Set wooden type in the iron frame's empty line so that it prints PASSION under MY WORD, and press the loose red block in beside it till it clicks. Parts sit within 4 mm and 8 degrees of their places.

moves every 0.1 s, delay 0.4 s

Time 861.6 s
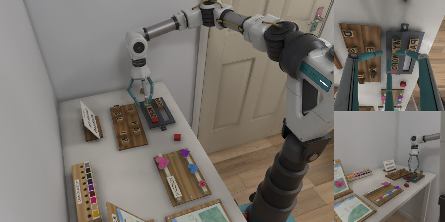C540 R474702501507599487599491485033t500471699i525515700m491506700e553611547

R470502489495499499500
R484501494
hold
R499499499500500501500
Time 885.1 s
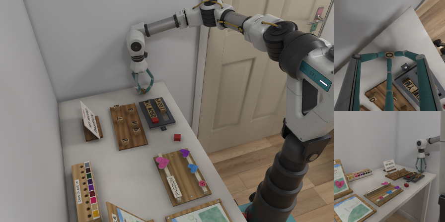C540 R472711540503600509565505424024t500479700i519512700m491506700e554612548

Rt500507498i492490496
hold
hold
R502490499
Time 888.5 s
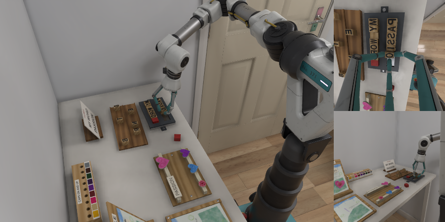C540 R501706495481598503597519486022t500480700i517511700m491506700e569603555

R494502499505500487500
R496501499
hold
R500499499501500498500
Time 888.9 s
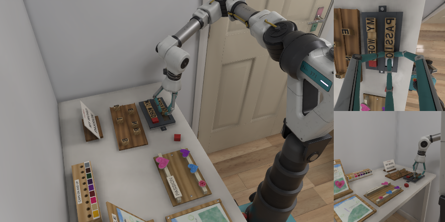C540 R502707496484599505598517487022t500479700i517511700m491506700e568604555

hold
hold
hold
Rt500489500i507504500
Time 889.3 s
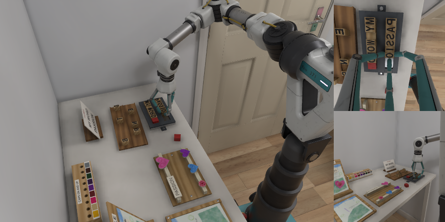C540 R501709496495599509599506487022t500480700i517511700m491506700e561608552

Rt500485499i513507500
Rt500485499i515509500
Rt500496500i506503500
Rt500504501i498498500
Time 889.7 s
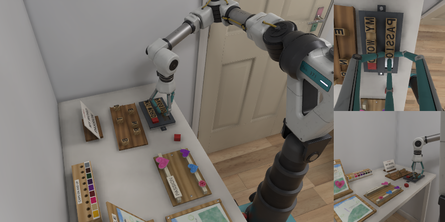C540 R501709496495599509599506487022t500480700i517511700m491506700e561608552

Rt500506501i495496500
Rt500504500i496497499
Rt500502500
hold
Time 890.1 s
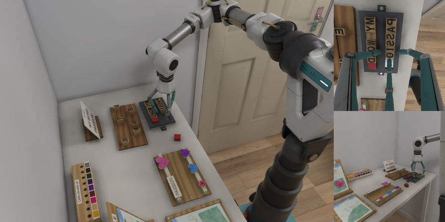C540 R500709496495599509599506487042t500464699i531519700m491506700e561608552

hold
R501491500
R500484499
R495481496
R488483490499501500500
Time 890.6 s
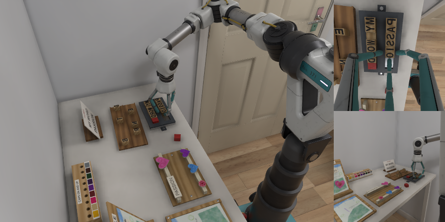C540 R500709496495599509599506487033t500471700i525515699m491506700e561608552

R472489481498503499500
R457493472496504498500e464516480
R446497465495505498500e454518472
R441498462495505498500e450518466
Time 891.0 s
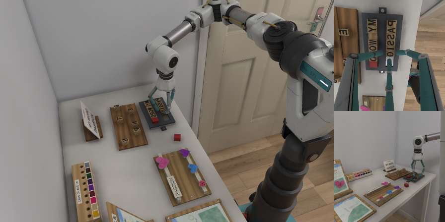C540 R500705496495599509599506487033t500471700i525515699m491506700e561608552

R444499463496505498500e454519465
R450501466496505498500
R462501474
R475502482498502500500
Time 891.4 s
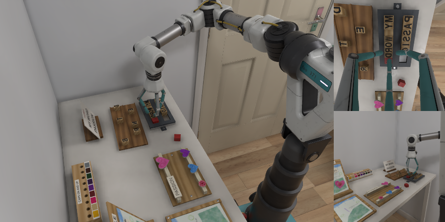C540 R487703487498600505598503483033t500471700i525515699m491506700e552612547

R486500489
R494500495499501501500
R498499498
hold
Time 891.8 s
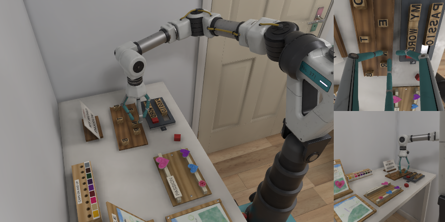C540 R472704477501600501598500478033t500471700i525515699m491506700e538618536

hold
hold
hold
hold
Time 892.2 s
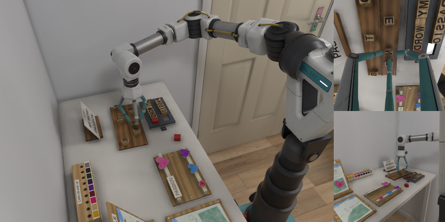C540 R469704475500600500597500477033t500471700i525515699m491506700e535619533

R502498500
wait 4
R501505499
R500510499
R501514499
R501513499
R501509499
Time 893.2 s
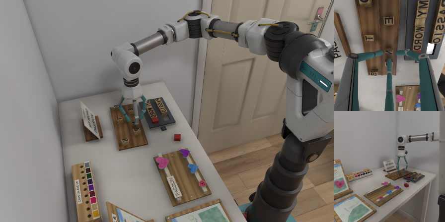C540 R469704476500600500597500477033t500471700i525515699m491506700e536619533

hold
hold
hold
hold
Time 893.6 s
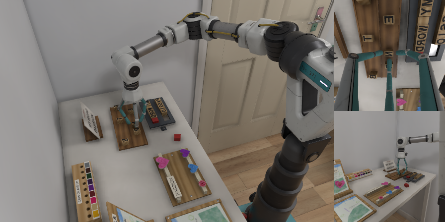C540 R469708476500600500597500477033t500471700i525515699m491506700e535620533

Rt500509500i492495500
hold
hold
Rt500503499i497498500
Rt500504499i496497500
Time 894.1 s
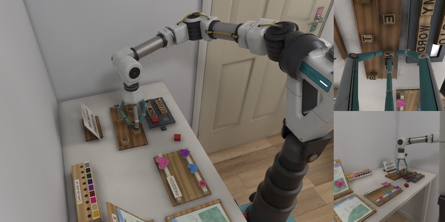C540 R469709476500600500597500477033t500471700i525515699m491506700e535621533

Rt500506499i494495500
Rt500507499i493493499
Ri492492498
Rt500507498i491490496
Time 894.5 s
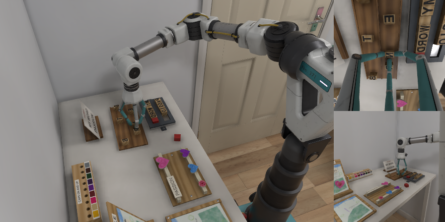C540 R469709476500600500597500477023t500479700i519512700m491506700e535621533

Ri491489495
hold
hold
hold
R501489500
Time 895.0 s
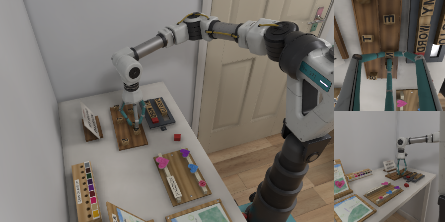C540 R468709476500600500597500477022t500480700i518511701m491506700e535621533

R502481500
R508472502500500501500
R517471506500500502500
R533477514499499504500
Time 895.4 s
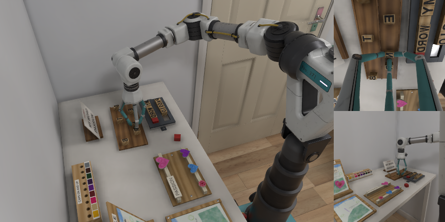C540 R469709475500600500597500477022t500479700i517511700m491506700e535621533

R549486521498498506500
R561493527497497507500
R567497529497497507500
R565499527497497507500
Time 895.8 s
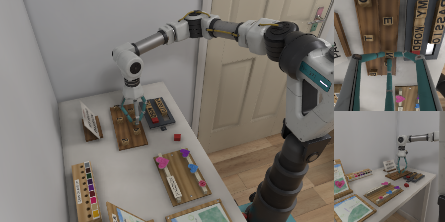C540 R470703476499600500597501477022t500479700i517511700m491506700e537618535

R559501524498497506500
R545502518
R532502512499498503500
hold
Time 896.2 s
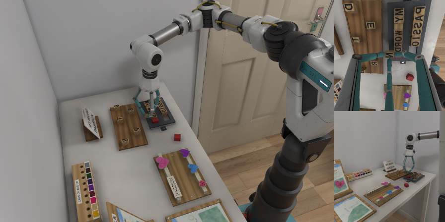C540 R485700484492600498598508479022t500479700i517511700m491506700e553611547

R509501503
hold
R502499500
hold
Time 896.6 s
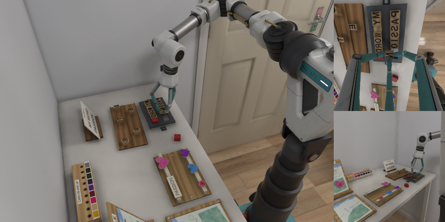C540 R501700490486599496597513482022t500479700i517511700m491506700e569603555

hold
R500503499500499500500
R500508499500497501500
R500512499
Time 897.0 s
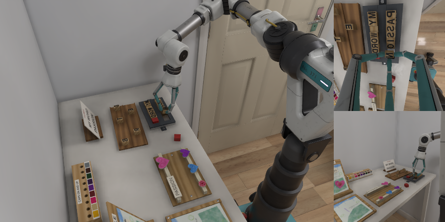C540 R503701491485599495597513482022t500479700i517511700m491506700e571601556

R501513499
R501511500
R502508500
R504505501
R505503500
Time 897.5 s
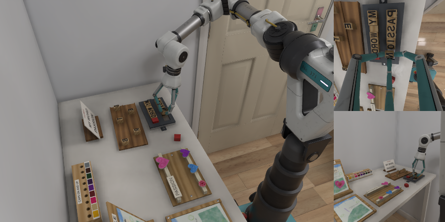C540 R502703491485599495598514484022t500479700i517511700m491506700e571602556

R503502500501500496500
R499501499503500492500
R495502499504500489500
R494503499505500488500
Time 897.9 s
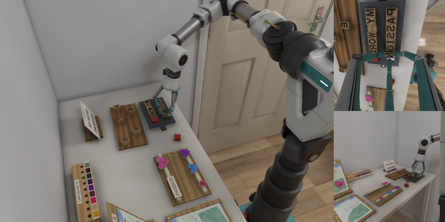C540 R502706491485599495598514485022t500479700i517511700m491506700e570602555

R496502499504500491500
hold
hold
R501498499500500499500
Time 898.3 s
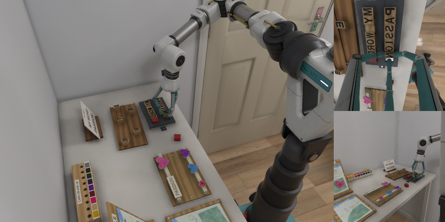C540 R503707491491600497599508485022t500479700i517511699m491506700e567605554

hold
hold
hold
Rt500489500i507504500
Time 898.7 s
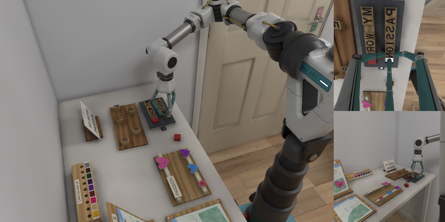C540 R502708492499600500599501485022t500479700i517511699m491506700e562608552

Rt500485499i513507500
Rt500485499i515509500
Rt500495500i506504500
Rt500504500i498498500
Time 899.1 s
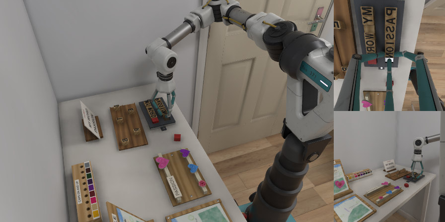C540 R502708492500600500599500485022t500479700i517511699m491506700e562608552

Rt500507501i495496500
Ri496497500
hold
Rt500501500
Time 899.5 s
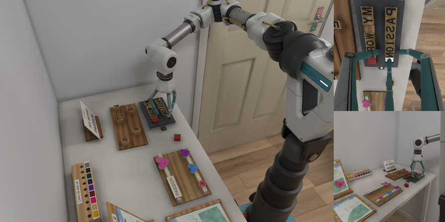C540 R502708492500600499599500485043t500464699i531519699m491506700e562608552

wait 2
R501491500
R501484499
R503482493500503500500
R507485484500506500500
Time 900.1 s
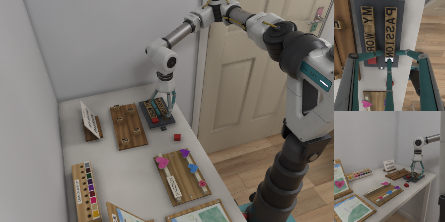C540 R502708492500600500599500485033t500471700i525515699m491506700e562608552

R512490468500513500500
R518494452500519500500
R522497440501523500500e470516484
R525499435501525500500
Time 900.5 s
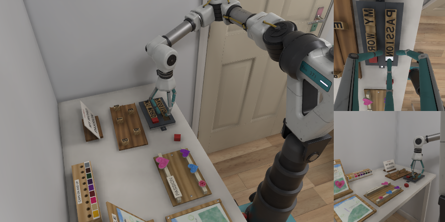C540 R502705491500600500599500485033t500471700i525515699m491506700e562607552

R524501437500525500500
R522504444500523500500
R517506457500518500500
R512506470500512500500
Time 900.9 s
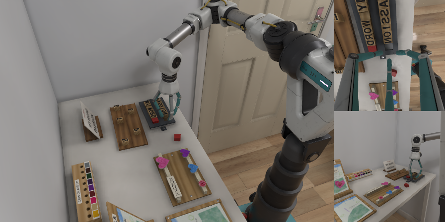C540 R506703479500600500595500468033t500471700i525515699m491506700e557610550

R508504483
hold
hold
R501499499
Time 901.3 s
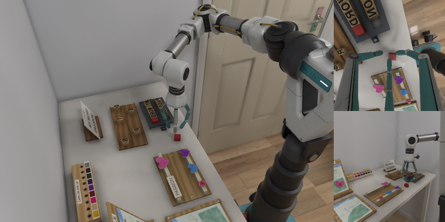C540 R513704462499600500584501446033t500471700i525515699m491506700e546617542

hold
hold
hold
R502506499500498500500
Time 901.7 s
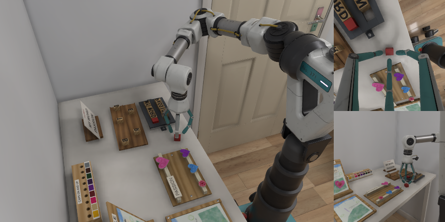C540 R514705457500600500581500442033t500471700i525515699m491506700e543619540

R503512499500496500500
R503517499
R502516499
R502511499
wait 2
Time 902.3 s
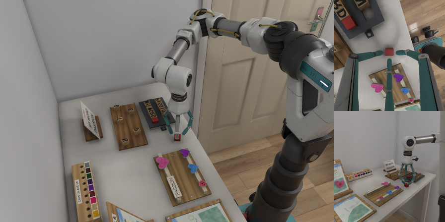C540 R515708457500600500582500443033t500471700i525515699m491506700e543619540

hold
hold
Rt500509500i492495500
hold
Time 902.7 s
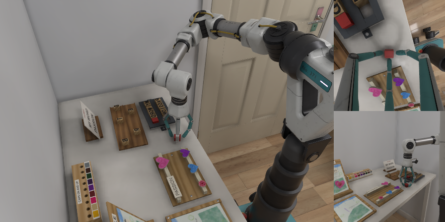C540 R515711457500600500583500444033t500471700i525515699m491506700e543621539

hold
Rt500503499i497498500
Rt500504499i496496500
Rt500506498i494495499
Rt500506498i493493498
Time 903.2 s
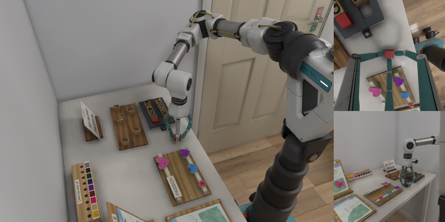C540 R515712457500600500583500444024t500478700i520512700m491506700e543621539

Rt500507498i492492497
Ri491490496
Rt500507499i491489495
hold
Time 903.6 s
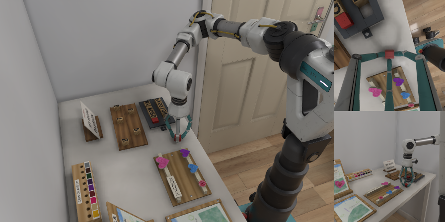C540 R515711457500600500583500444023t500479700i518512700m491506700e543621539

hold
R501490499
R500481501500499500500
R498471507500497501500
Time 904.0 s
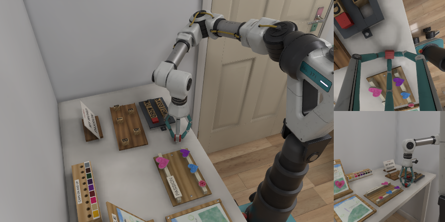C540 R515712457500600500583500444022t500480699i517511700m491506700e543621539

R495468518499493502500
R489472538498485505500
R483480556498478508500
R480489564498474510500
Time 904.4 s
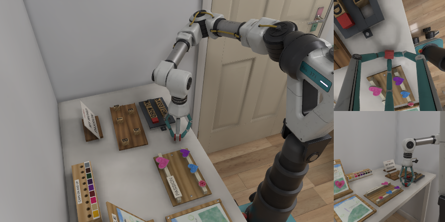C540 R515710457500600500583500445022t500479700i517511699m491506700e543620539

R480497563499475510500
R484501550500480509500
R488503535500486507500
R494501520500491504500
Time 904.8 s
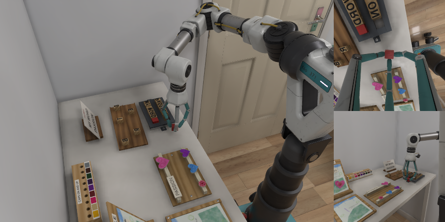C540 R511701466496600498589503455022t500479700i517511699m491506700e552613547

hold
R500499503
hold
hold
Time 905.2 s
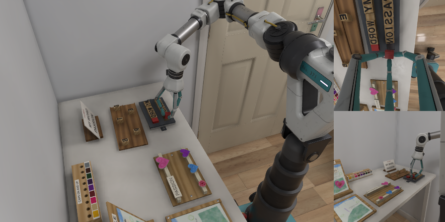C540 R505701483487599495597512477022t500479700i517511699m491506700e567604554

hold
R501503499501497501500
R501508500501495502500
R501512500501495502500
R501513500
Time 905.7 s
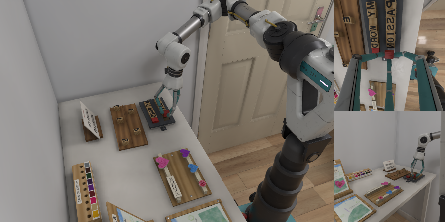C540 R504701486486599494597513481022t500479700i517511699m491506700e569603555

R502511500
R502509500
R504505501
R505502501500500499500
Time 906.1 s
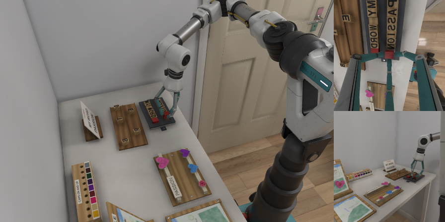C540 R504704486484599494598515485022t500479700i517511699m491506700e569603555

R503501500501500496500
R500501498503500492500
R496502496504500489500
R496502496505500487500t500503499i501499501
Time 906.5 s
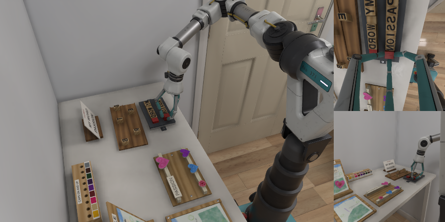C540 R504707487484599495598515486022t500479700i517511699m491506700e568604555

R497501497t500504498i502498502
Rt500505498i502497502
R501499499501500498500t500505498i500494500
Rt500505499i497492498
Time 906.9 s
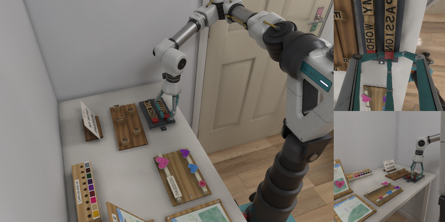C540 R505708487492600497599507486022t500479700i517511699m491506700e565606553

Ri495491496
hold
Rt500492500i506503500m498501500
Rt500486500i509506502
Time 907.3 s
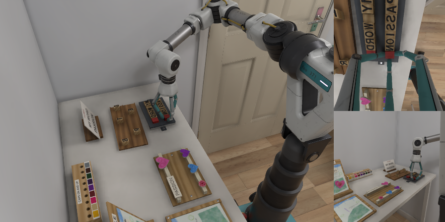C540 R504708486499600499599501486023t500480699i519512701m491506700e560609551

Rt500485499i512508502
Rt500495500i504503501
Rt500504500i498499499
Rt500506501i496497498
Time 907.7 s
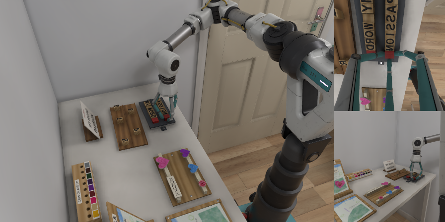C540 R504708486499600500599501486028t500475699i521512700m490506700e560609551

Rt500504500
Ri499499499
Rt500501500
hold
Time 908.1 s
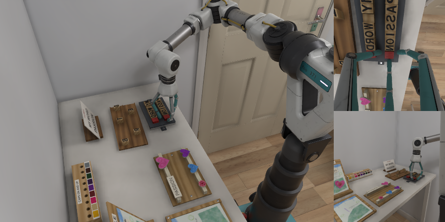C540 R504708486499600500599501486038t500468699i527516701m489507700e560609551

hold
R501494499
R501490499
R500486501500501500500
R500486503500503499500
R499489505500504499500
R499493505500504499500
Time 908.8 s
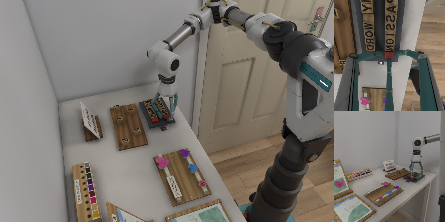C540 R504708486499600500599501486034t500471699i525514700m489507700e560609551

hold
hold
hold
hold
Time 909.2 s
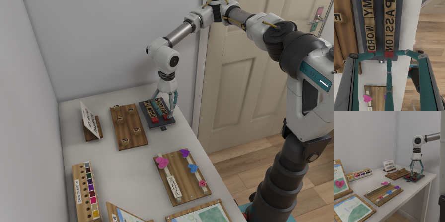C540 R504704487500600499599500484034t500471699i525514700m489507700e561608552

Rt500513500i488493500m506497500
Rt500512501i487493501
Rt500513501i487492501
Rt500512500i490494500
Ri493496499
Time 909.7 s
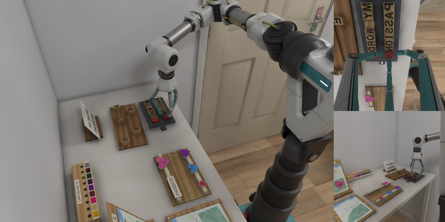C540 R504704488500600499598500482034t500471699i525514700m489507700e561608552

Rt500505499
hold
hold
hold
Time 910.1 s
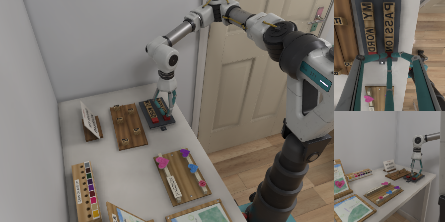C540 R504704488500600500598500482007t500488700i510505701m494504700e561608552

R501502499501500500500
R501505500
R501508500
R501509500
R501509499
R501511499m500499500
